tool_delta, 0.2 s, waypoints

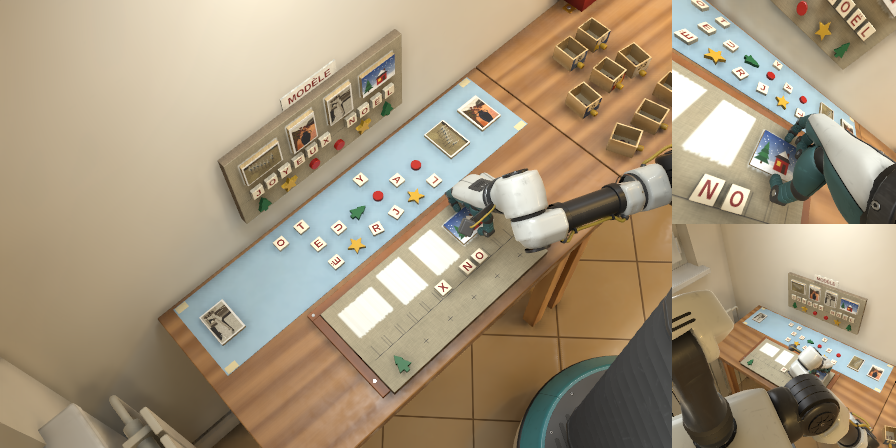R 151 1274 682, 5 100 -7, -59 8 80, 35, tips 15 12 116, 16 81 117, 6 45 63, -10 43 56, -22 42 51. Base. Camera 1298, -7 88 47, 100 8 0

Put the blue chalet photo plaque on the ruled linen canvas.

R499500497501500500501t499500500i500503501m500500500r500499500l500500500 B500500500
